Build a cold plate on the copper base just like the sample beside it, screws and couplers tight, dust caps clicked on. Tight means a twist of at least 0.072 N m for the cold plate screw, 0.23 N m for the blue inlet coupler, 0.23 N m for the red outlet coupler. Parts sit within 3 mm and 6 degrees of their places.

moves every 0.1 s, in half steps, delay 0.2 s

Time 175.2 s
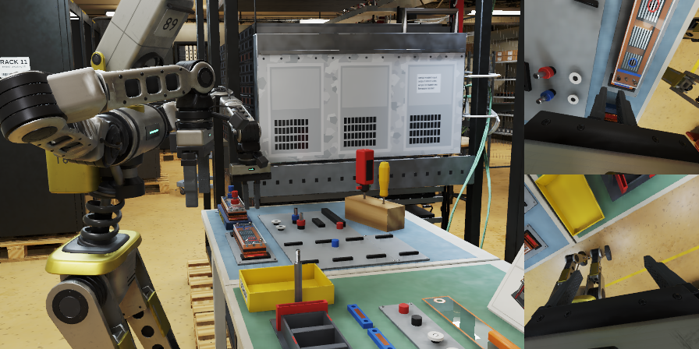C510 R471551482500600500494500400110e419506433 L493585610503600499403503477023e465513676

L531488607501478502500
L531496602501478502500
L526500587501482502500
L519502559502488499500
L510502533502492499500
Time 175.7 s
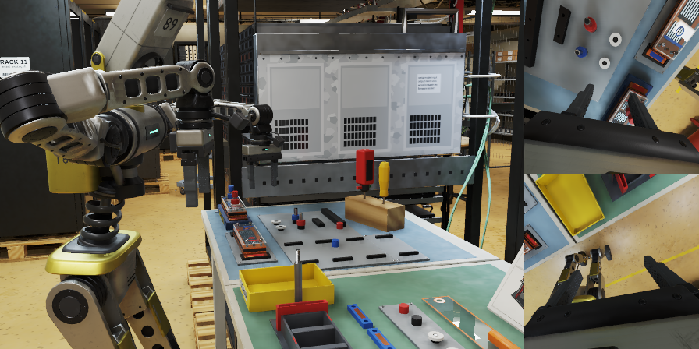C510 R471551482500600500494500400110e419506433 L502577638502600499410501457062e446519686

hold
L501500502
hold
hold
B500500496
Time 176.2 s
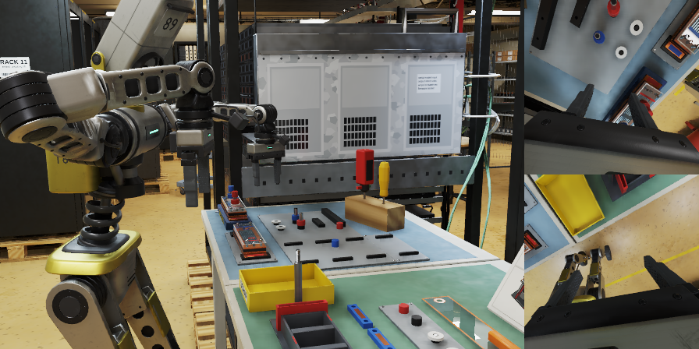C510 R471551482500600500494500400110e419506433 L504577647502600499413501451062e443521687

B500500486
B500500471
R499500498 L502500499 B500500457
B500500445
L501500497 B500500437
